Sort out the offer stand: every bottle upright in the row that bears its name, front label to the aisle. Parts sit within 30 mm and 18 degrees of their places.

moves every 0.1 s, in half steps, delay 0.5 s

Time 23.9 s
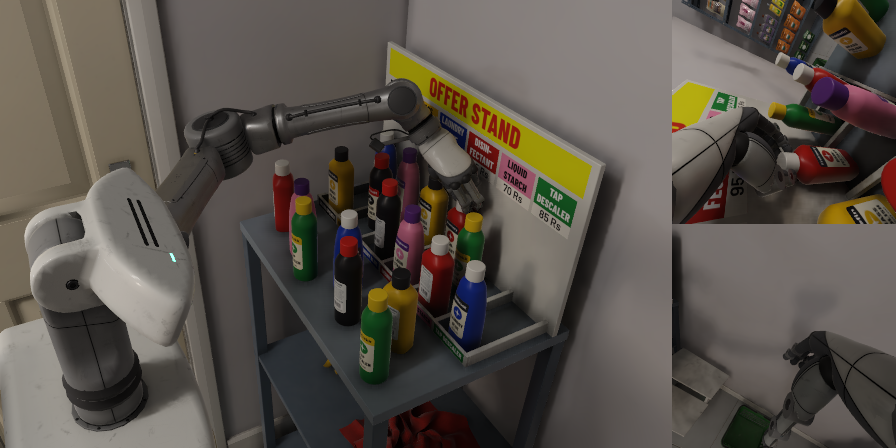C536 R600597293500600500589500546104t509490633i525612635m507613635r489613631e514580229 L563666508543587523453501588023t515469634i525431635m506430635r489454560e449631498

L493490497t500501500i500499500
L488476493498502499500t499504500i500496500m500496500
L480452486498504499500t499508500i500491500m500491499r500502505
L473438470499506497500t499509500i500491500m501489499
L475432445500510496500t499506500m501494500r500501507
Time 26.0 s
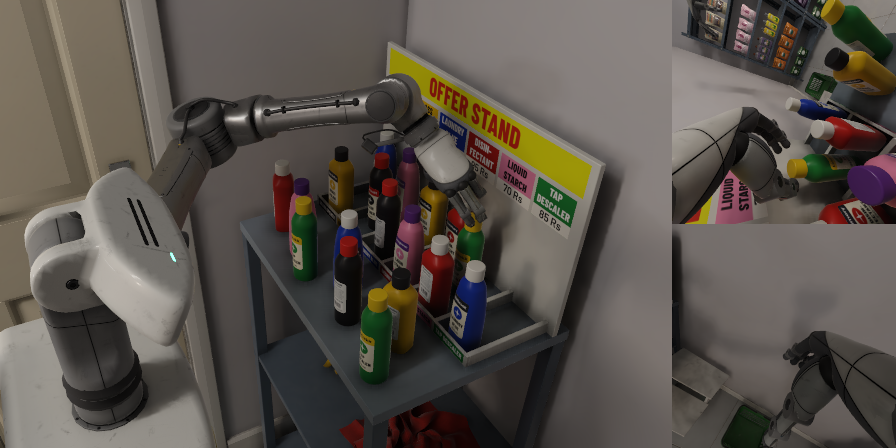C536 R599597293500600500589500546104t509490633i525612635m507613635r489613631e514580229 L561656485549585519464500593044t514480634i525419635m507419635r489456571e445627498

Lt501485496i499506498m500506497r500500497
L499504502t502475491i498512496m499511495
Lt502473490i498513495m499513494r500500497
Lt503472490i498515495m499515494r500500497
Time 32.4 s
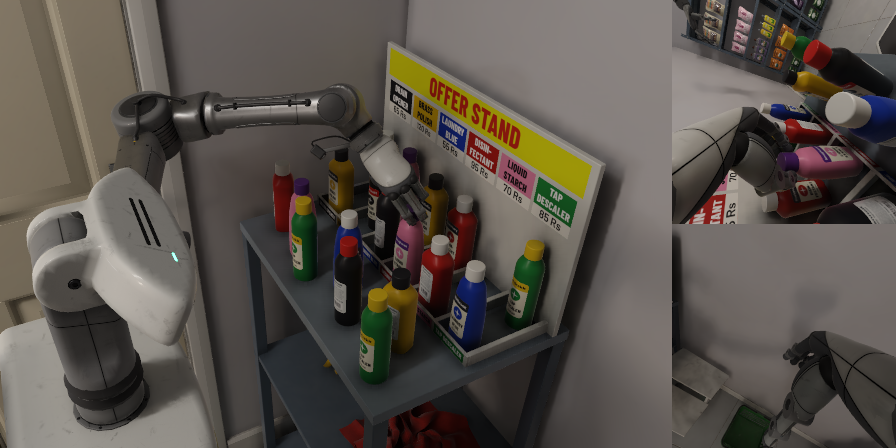C536 R599597294500600500589500546104t509490633i525612635m507613635r489613631e514580229 L536663494549585520462500592026t515470635i526429636m506428636r489457571e418623498

Lt503472490r500500497
L498492499t502472490m500515494r500500497
L498478499t502472490m500515494r500499497
L498454499t502472490r500499497e505482498
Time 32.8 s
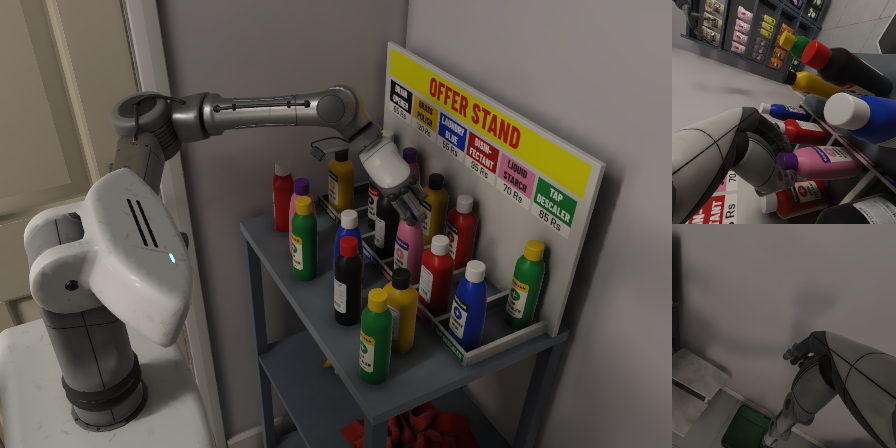C536 R600597294500600500589500546104t509490633i525612635m507613635r489613631e514580229 L536663494549585520462500592023t515470634i525431635m507430635r489457569e418623498

L496438499t502472490r500499497
L497450497t502472490
Lt502472490r500499498
Lt502472490
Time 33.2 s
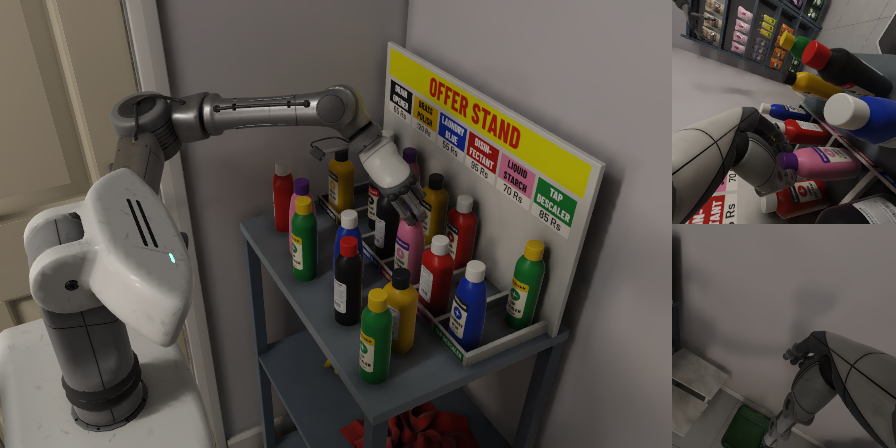C536 R600597294500600500589500546104t509490633i525612635m507613635r489613631e514580229 L536663494549585520462500592023t515469634i526431635m507430635r489457565e418623498

Lt502472490r500498499
Lt502472489
Lt502472489
L512494498499500502500t502472490
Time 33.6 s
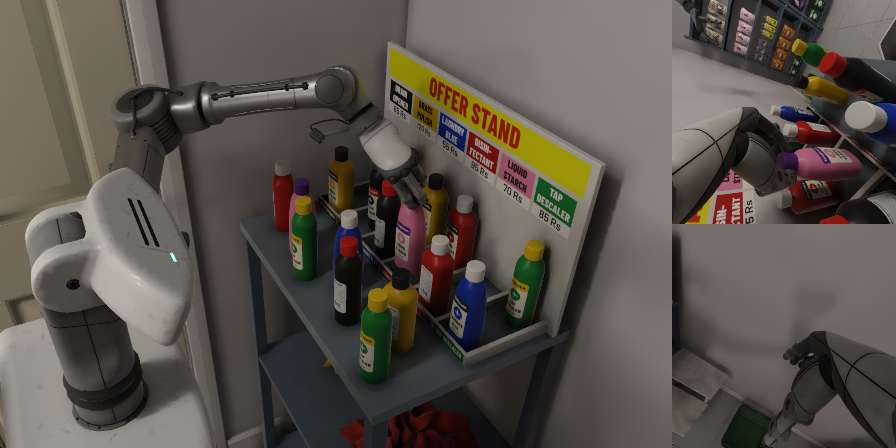C536 R599597293500600500589500546104t509490633i525612635m507613635r489613631e514580229 L536654494549585520462500592023t515469634i526431635m506430635r489455561e419620497

L539492498497500503500t502472490
L575492489497504503500t502473490
L605492473499506502500t502472490
L621498460500506500500t502472490
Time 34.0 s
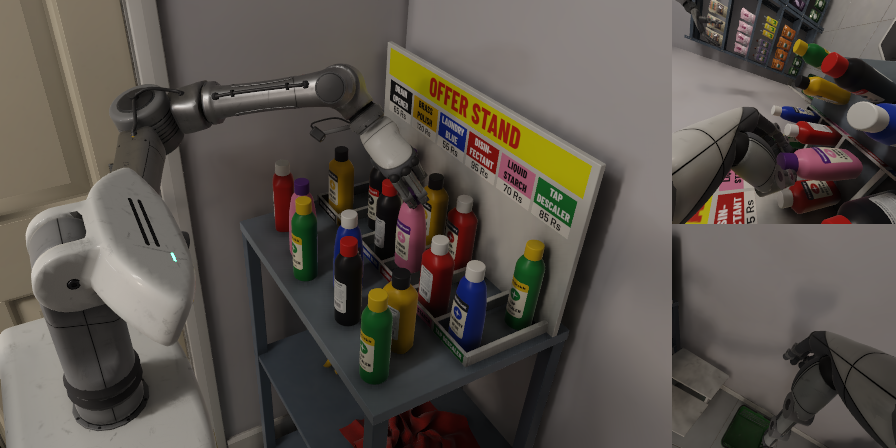C536 R600597294500600500589500546104t509490633i525612635m507613635r489613631e514580229 L536654495549585520462500592023t515469634i526431635m506430635r489453560e419620497

L622508458501508498500t501472490e631520485
L598522470503508499500t501472490e604518481
L565538489t501472490e571524485
L532542502501502498500t501472490e538526491
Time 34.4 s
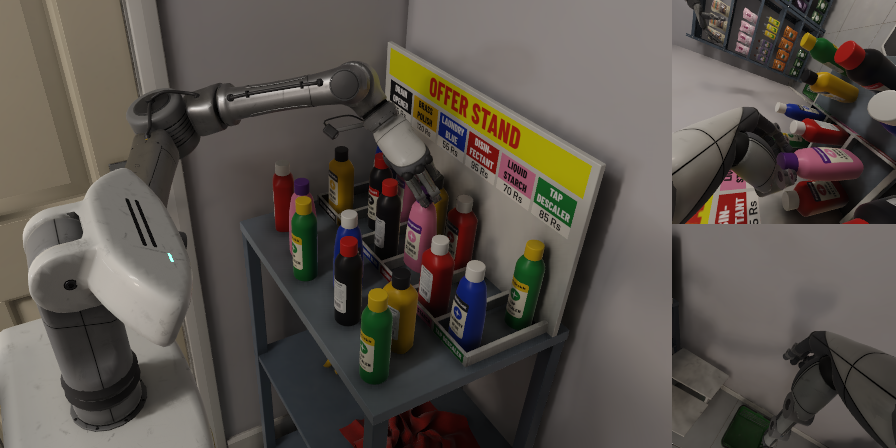C536 R599597294500600500589500546104t509490633i525612635m507613635r489613631e514580229 L547653493547586518463501593023t515469634i526431635m506430635r489453560e436624499

L509536504t501472490e512520496
L499518502t501472490
L496504500t501473490
Lt501473490
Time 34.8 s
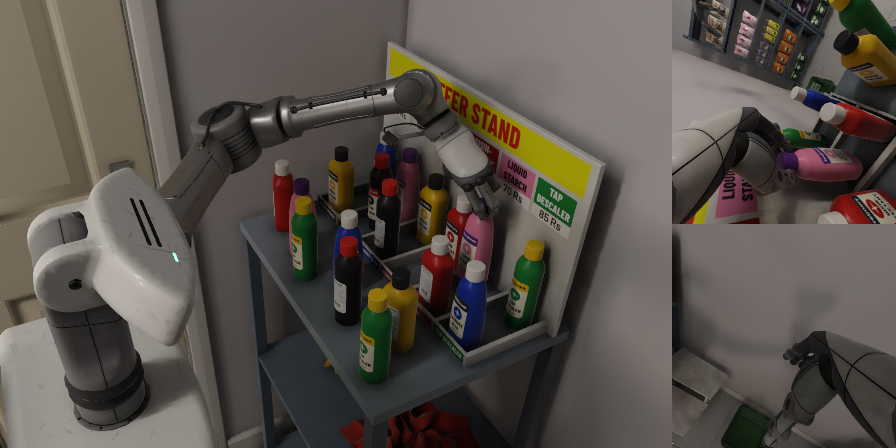C536 R600597293500600500589500546104t509490633i525612635m507613635r489613631e514580229 L571656486548587515469501595023t515469634i526431635m506430635r489453560e457628496

Lt501472490
Lt501472490
Lt501473490
L496500499t500479494i498511497m500511496
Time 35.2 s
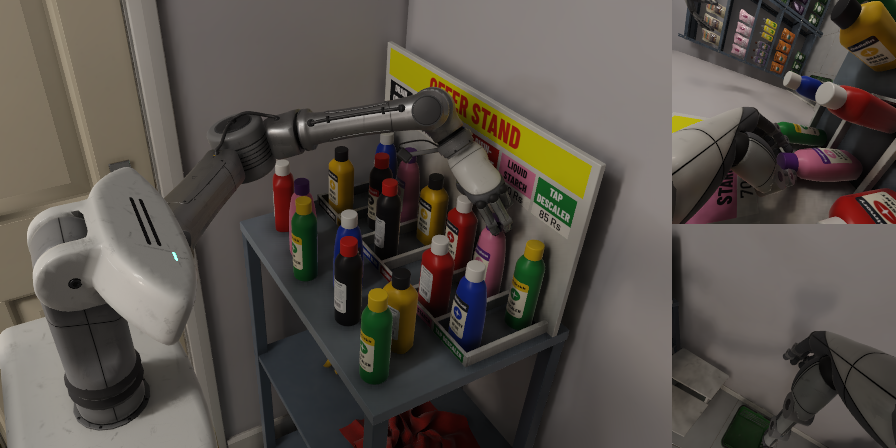C536 R599597294500600500589500546104t509490633i525612635m507613635r489613631e514580229 L574663487548586515469501595023t515469634i526431635m506430635r489453560e459631495

L496498499t500493498i499504499m500504499
Lt500501500i500499500m500499500
hold
L496496500i500499500m500499500
L494492500t500500499i500499500m500499500
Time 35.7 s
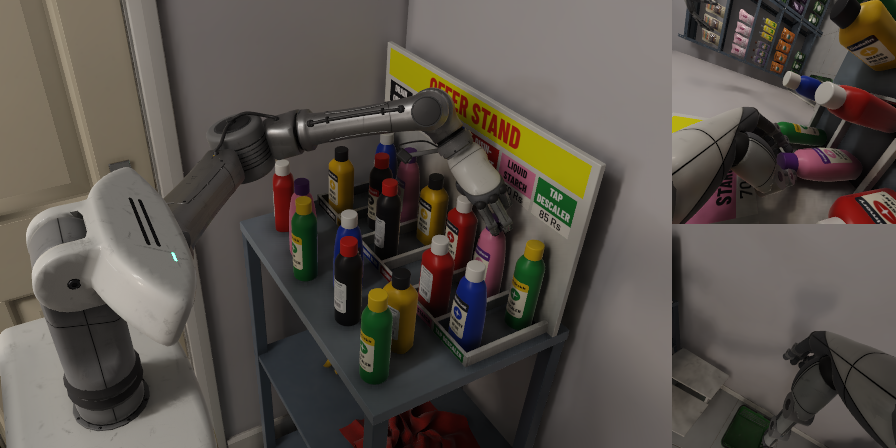C536 R600597294500600500589500546104t509490633i525612635m507613635r489613631e514580229 L574663487548586515469501595023t515469634i526431635m506430635r489453560e459631495

L487484495t500502500i500497500m500497500
L470472488497500507500t499506500i500493500m500493500r500501503
L454464480495500517500t499509501i500491500m500490499r500501505
L437468468489500534500i500492499m500493499r500501506
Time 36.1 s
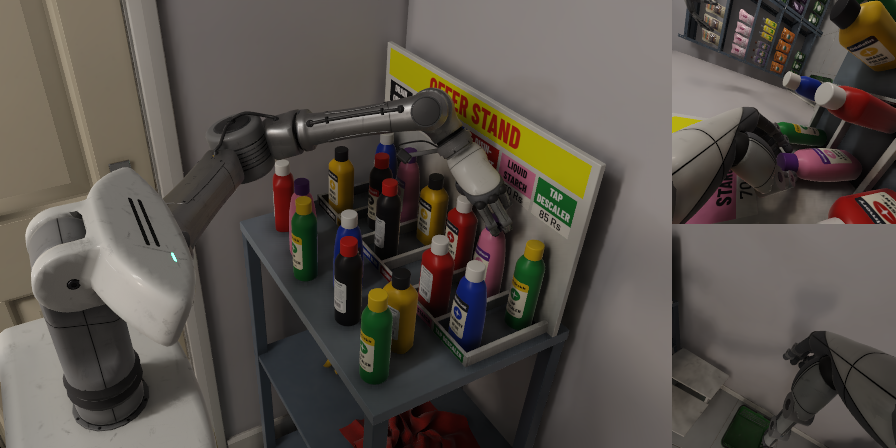C536 R600597293500600500589500546104t509490633i525612635m507613635r489613631e514580229 L573663487548586515469501595027t515471634i526429636m506428636r489453560e459631495

L424480459485500548500i500496500r500501506
L426492460484500552500m501500500r500501505
L436500466485500548500r500502504e518480492
L453504477488500536500
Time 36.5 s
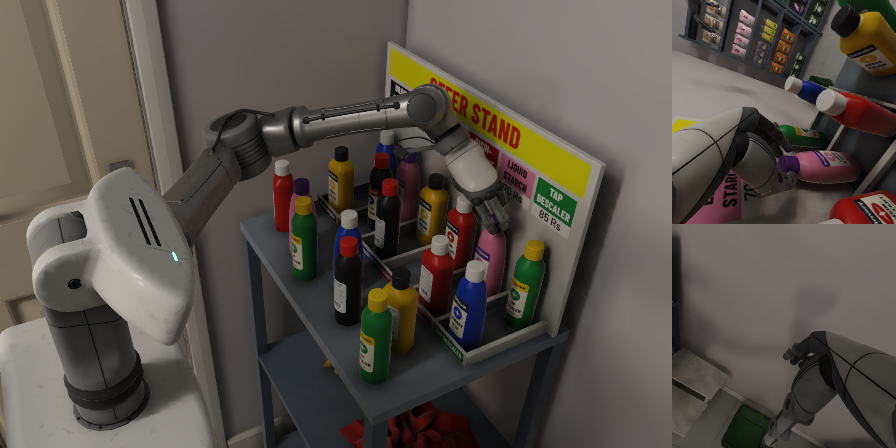C536 R600597294500600500589500546104t509490633i525612635m507613635r489613631e514580229 L569659485545588514469501595035t514475634i526424636m506423636r489454562e456628496

L469504486492500525500r500501502
L481504493r500500501
L493500497498500506500
hold
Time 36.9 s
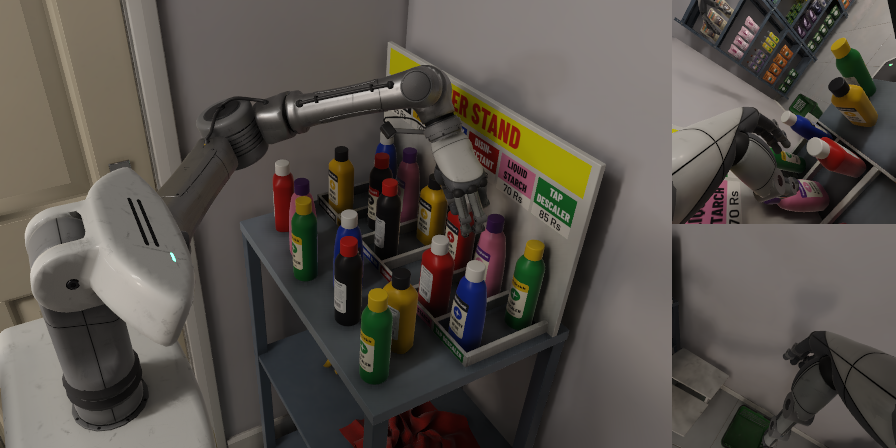C536 R600597293500600500589500546104t509490633i525612635m507613635r489613631e514580229 L553656477515599505469500595046t513481634i526418636m507418635r489455569e457623495

hold
hold
hold
L498500499
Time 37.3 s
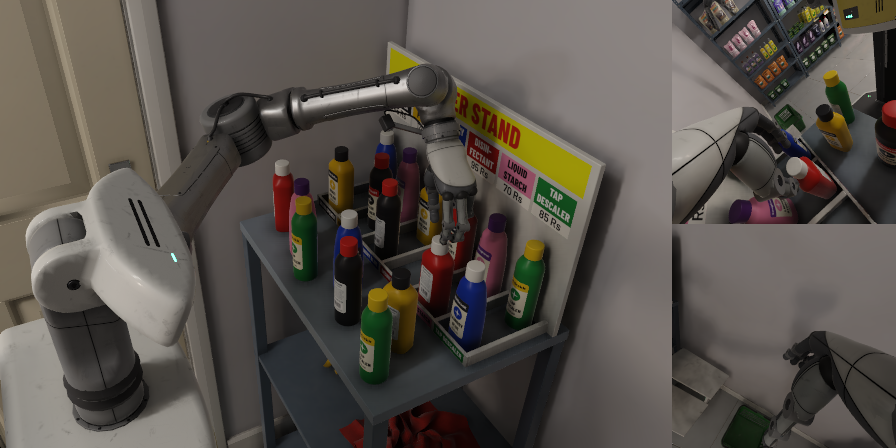C536 R600597294500600500589500546104t509490633i525612635m507613635r489613631e514580229 L547657475500600500468500595046t513481634i526418636m507418635r489457571e458622495

L498502499
hold
hold
hold
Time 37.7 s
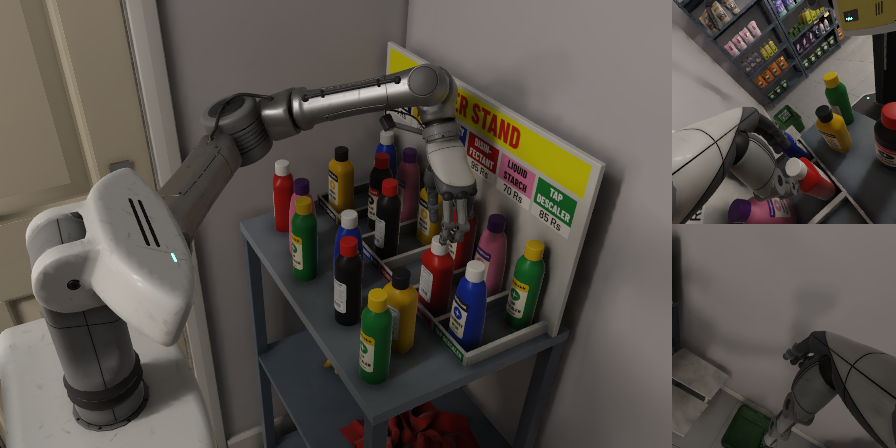C536 R600597293500600500589500546104t509490633i525612635m507613635r489613631e514580229 L547657475500600500468500595046t513481634i526418636m507418635r489457571e458622495

hold
L498518499t501496500i500504500m500503500
L498538499t501492500i500508500m500507500
L498540499t502490500i500510500m500510500
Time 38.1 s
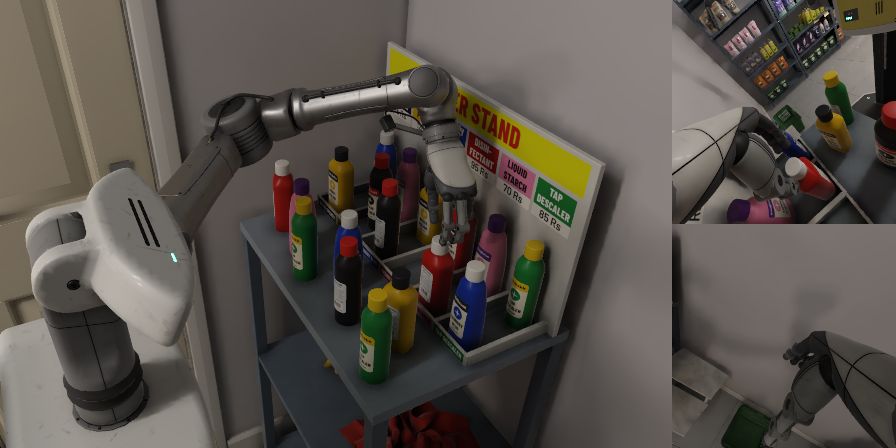C536 R600597294500600500589500546104t509490633i525612635m507613635r489613631e514580229 L548658474500600500468500595046t513481634i526418636m507418635r489457571e458622495

L497528501t502489500i500511500m500511500
L498516499t501494500i500506500m500505500
L498508499t500501500m500501500
Lt501490497i499505498m499505498r500500499
Lt502478493i498510497m499510496r500500497
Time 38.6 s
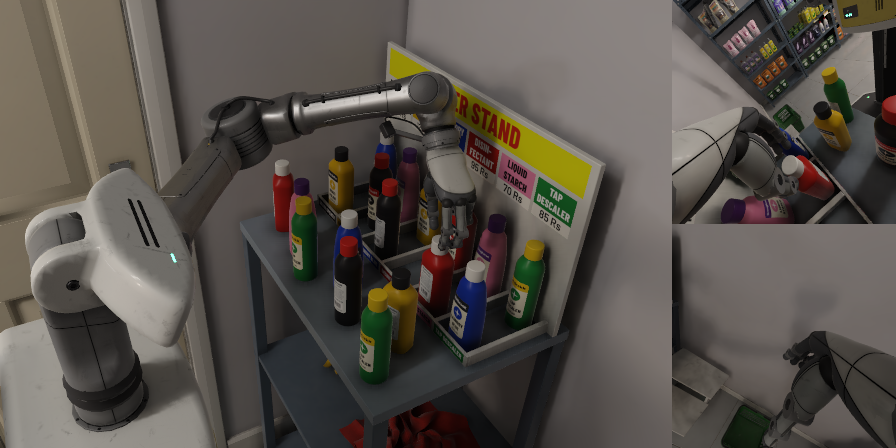C536 R600597293500600500589500546104t509490633i525612635m507613635r489613631e514580229 L548663474500600500469500595036t514476634i526424636m507423635r489457571e458625495

Lt503470489i498514495m499514494
Lt503472489r500500497
Lt503472490i498515495m500514495r500500497
L498498499t502472490i497515495r500500497
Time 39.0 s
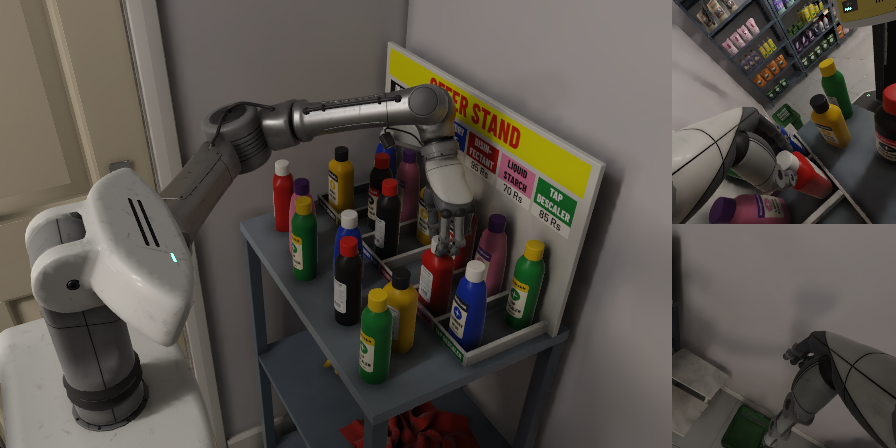C536 R599597293500600500589500546104t509490633i525612635m507613635r489613631e514580229 L548666474500600500468500595026t515471635i526430636m507428636r489457571e457626495

L498490499t502472490r500500497
L498478499t502472489r500499497
L498454499t502472489m499514494r500499497e509476495
L496438499t502472489r500499497
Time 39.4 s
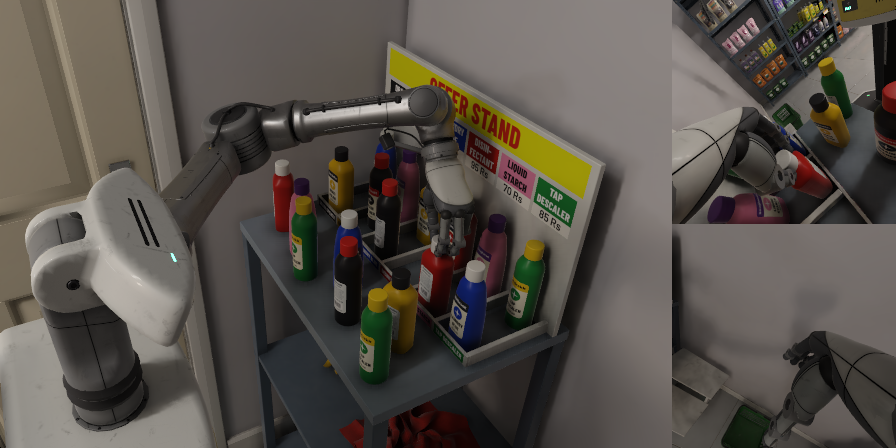C536 R600597294500600500589500546104t509490633i525612635m507613635r489613631e514580229 L548666475500600500468500595022t516468634i526431635m506429635r489457568e457626495

L496452499t502472490
L496478499t502472490r500499498
Lt502472490
L498498499t502472490r500498499
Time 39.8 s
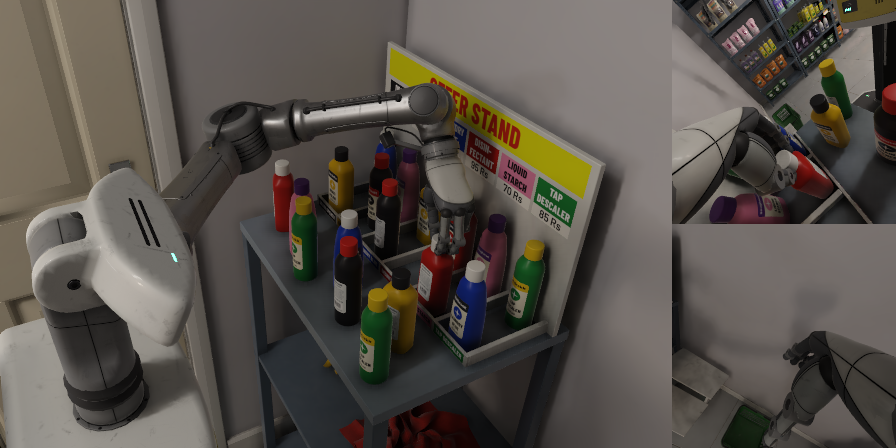C536 R600597294500600500589500546104t509490633i525612635m507613635r489613631e514580229 L548664475500600500469500595022t515468634i526431635m507429635r489456564e458624495

L498498499500498500500t502472490
L496496505498488499500t502472490
L496494511499474497500t502472490
L496492516499454497500t502472490
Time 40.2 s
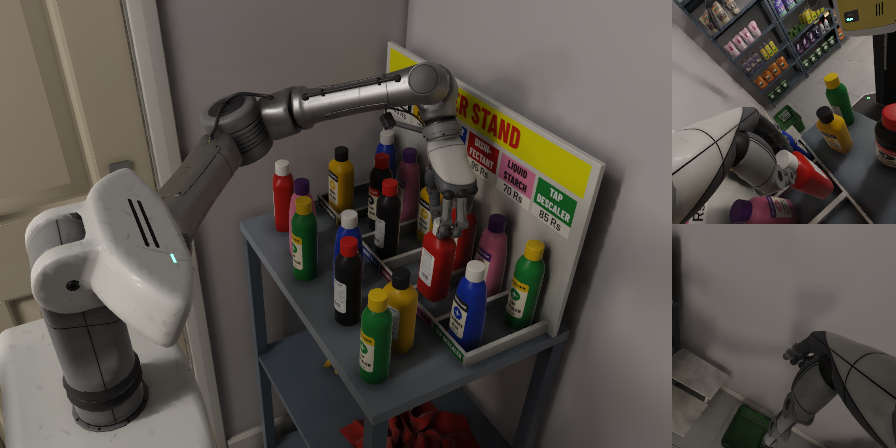C536 R600597293500600500589500546104t509490633i525612635m507613635r489613631e514580229 L548656474500600500468500595022t515468634i526431635m506430635r489455561e458621495

L496492520498436499500t502472490
L498492521498428499500t502472490e439480508
L498492521501426498500t502472490e442476505
L498492521501426498500t501472490e445476502
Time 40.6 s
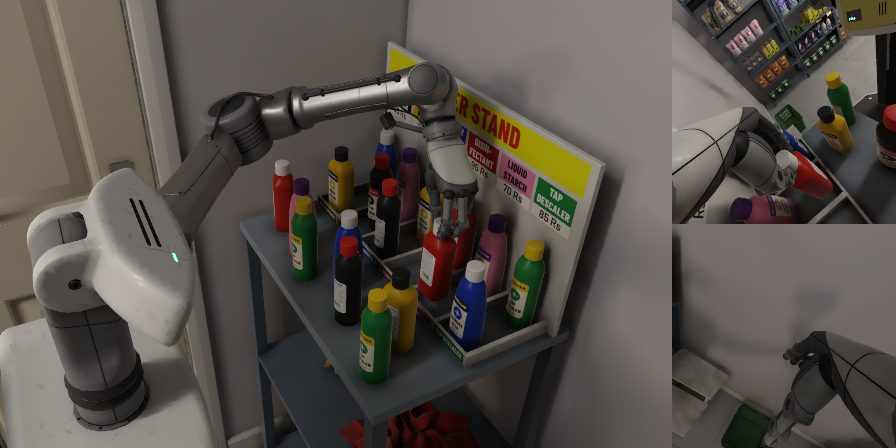C536 R600597293500600500589500546104t509490633i525612635m507613635r489613631e514580229 L548657475500600499463501593022t515468634i526431635m506430635r489453560e455621495

L496494520501426498500t501472490
L498494521501426498500t501472490
L498494521501426498500t501472490
L498496521501426498500t501472490
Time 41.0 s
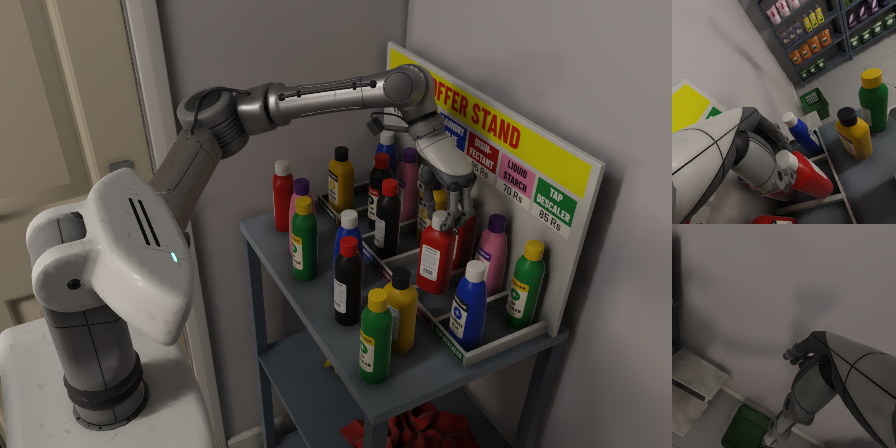C536 R599597294500600500589500546104t509490633i525612635m507613635r489613631e514580229 L548656480500600499425501567022t515468634i526431635m506430635r489453560e443617497

L499496519501426498500t501472490
L499494519500424500500t501472490
L499494519502424501500t501472490
L501496520503426499500t501472490e536496497
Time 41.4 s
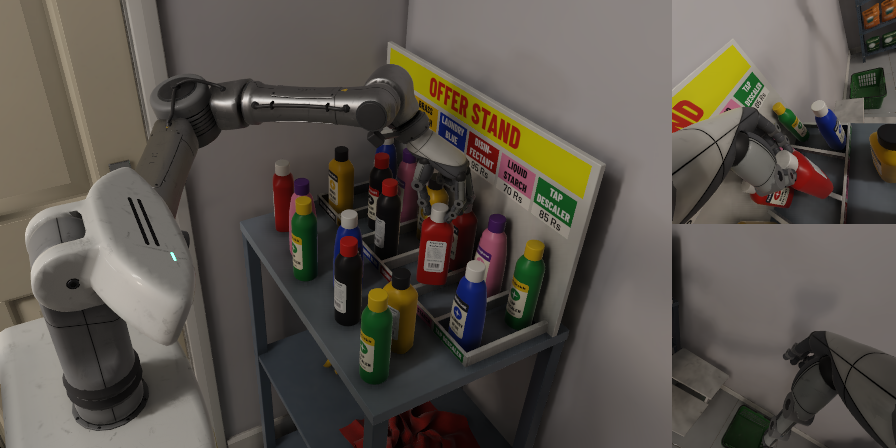C536 R599597294500600500589500546104t509490633i525612635m507613635r489613631e514580229 L548655484501600500402501519022t515468634i526431635m506430635r489453560e435614497

L500496522503426499500t501472490e543494496
L498496521502424501500t501472490e554498494
L498496521502426501500t501472490e559498491
L501496520502426501500t500472490e567498488
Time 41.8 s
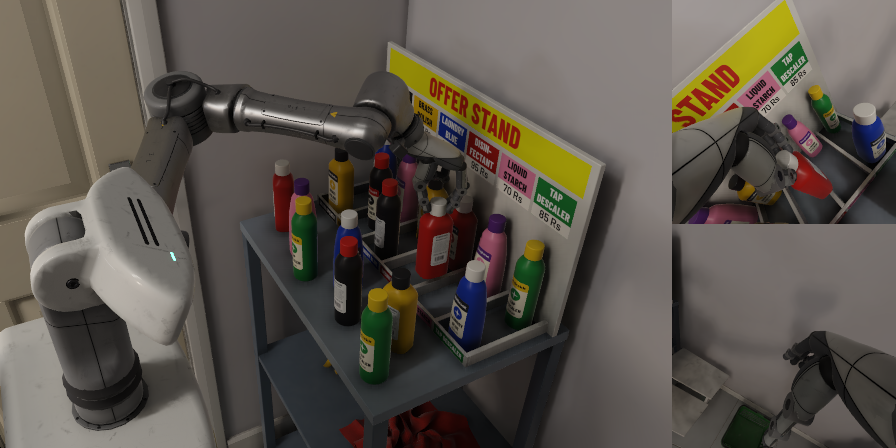C536 R600597294500600500589500546104t509490633i525612635m507613635r489613631e514580229 L548655489501600499406501465022t515469634i526431635m506430635r489453560e436613497

L501498520502426501500t500472490e572498486
L503500520501426503500t500472490e576500483
L503506520501426503500t500472490e577500479
L505518519501428503500t500472490e573488473
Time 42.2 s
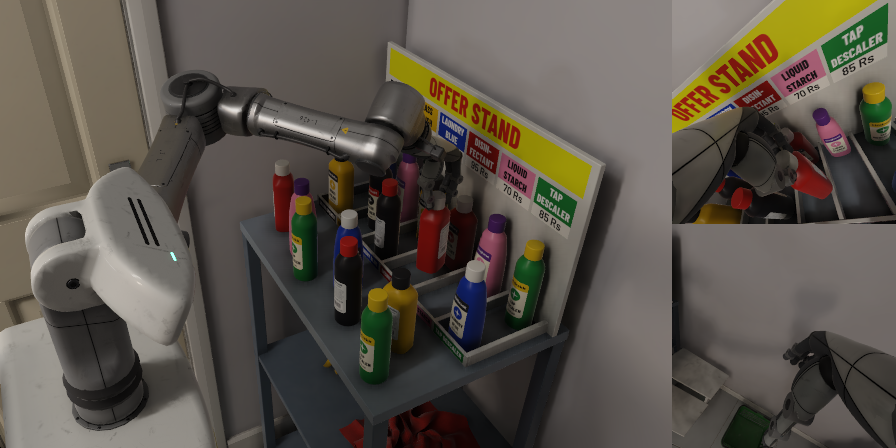C536 R600597294500600500589500546104t509490633i525612635m507613635r489613631e514580229 L548655493501600500438501422022t515469634i526431635m506430635r489453560e445613496

L508528518502434501500t500472490e566474468
L506532513502452501500t500472490e552476473
L504534506502472501500t500472490e536484480
L501530503502488501500t500472490
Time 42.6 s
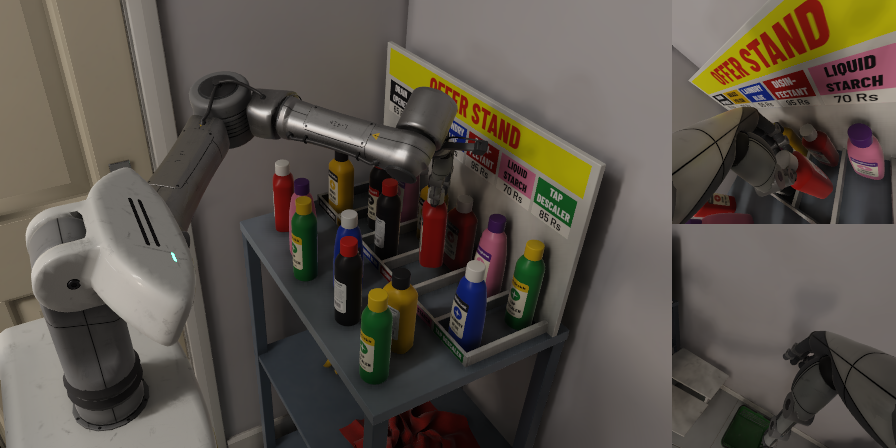C536 R600597294500600500589500546104t509490633i525612635m507613635r489613631e514580229 L549655498501600500487501401022t515469634i526431635m506430635r489453560e459612493

L497522501t500472490
L496512499t500472490
Lt500472490
Lt499472490
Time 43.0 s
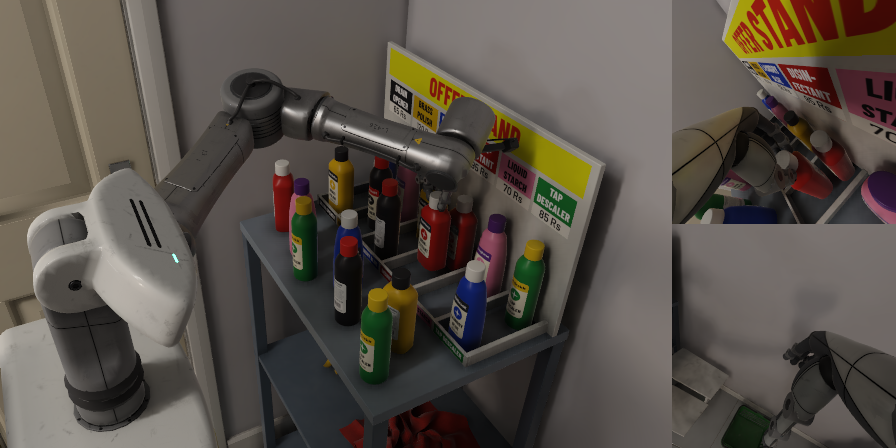C536 R600597293500600500589500546104t509490633i525612635m507613635r489613631e514580229 L550662501500600501528501404022t515469634i526431635m506430635r489453560e469608488

L497500501t499472490
Lt499479493i498511497m500511496
Lt500493498i499504499m500504499
L498498499t500501500i500499500m500499500
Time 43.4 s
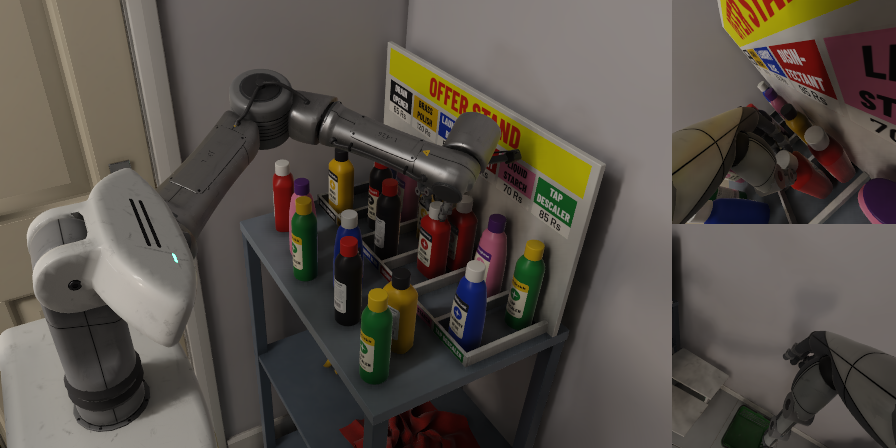C536 R600597293500600500589500546104t509490633i525612635m507613635r489613631e514580229 L551666501500600502531502405022t515468634i526431635m506430635r489453560e470609487

hold
L498496499i500499500m500499500
L497490501t500501500i500499500m500499500e504490495
L495480502t500502500i500497500m500497500e500480494
L487460510500498494500t499507500i500493500m500493500r500501503e484466496
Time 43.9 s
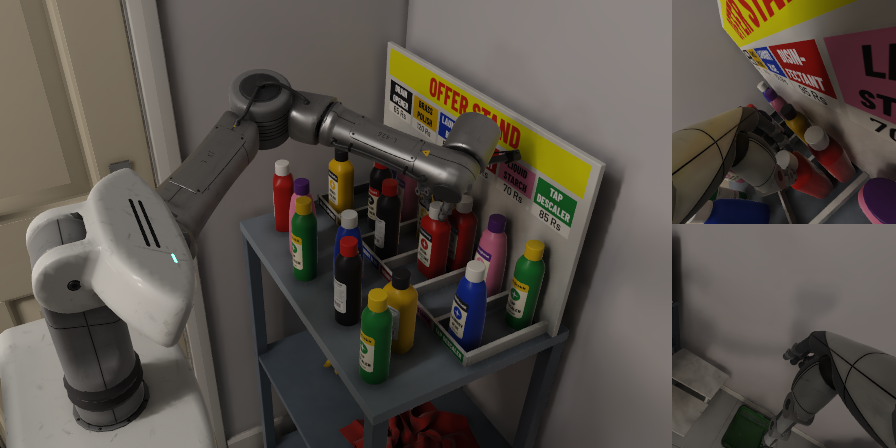C536 R600597293500600500589500546104t509490633i525612635m507613635r489613631e514580229 L551666502499600502531502405023t515470634i526431635m506429635r489453560e470609487

L477444525503498488500t499509500i500490500m500491500r500503506e466468504
L462442558505496483500t499508500r500503507e442482516
L451452590507494477500t499504500r500502507e424494523
L445470610509492473500e419506526
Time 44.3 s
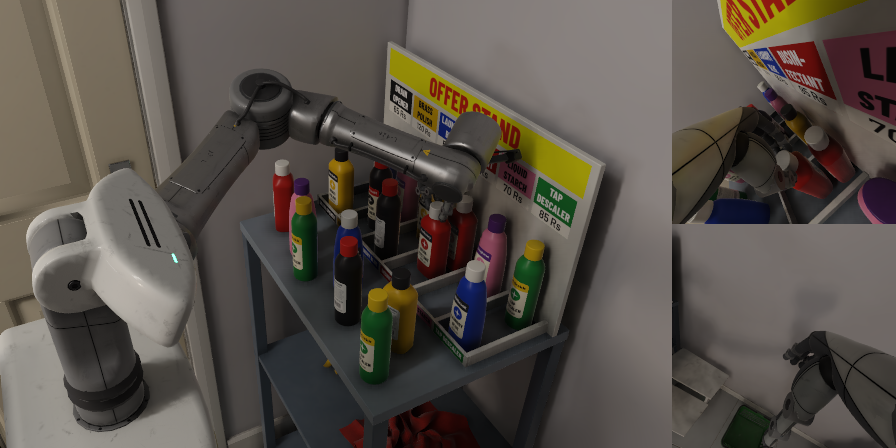C536 R600597294500600500589500546104t509490633i525612635m507613635r489613631e514580229 L551665502499600502531502405027t515471634i526428636m506427635r489453560e470606487

L447484617510490474500r500500503
L448492619512490475500
L448496619512490475500r500500501
L449502617512488475500
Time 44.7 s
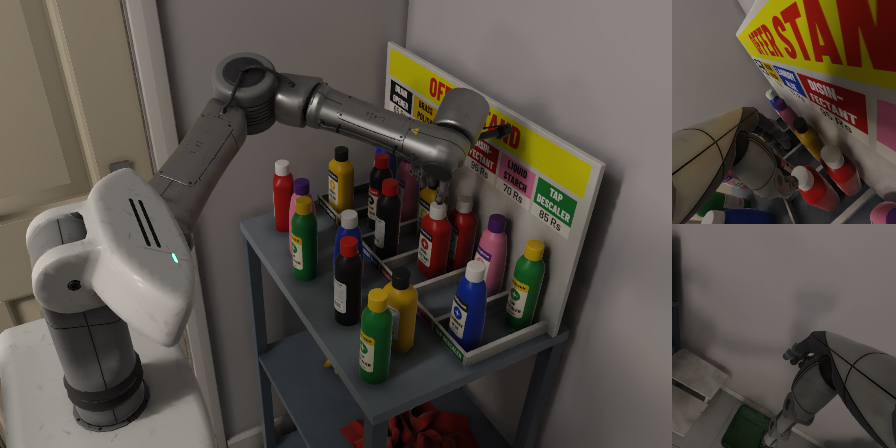C536 R600597293500600500589500546104t509490633i525612635m507613635r489613631e514580229 L546655510509600504533501406046t514480634i526419636m506418635r489456567e457602490

L448510615512488475500
L454516609511490477500
L463520599511492478500
L475520574509494484500e486514503
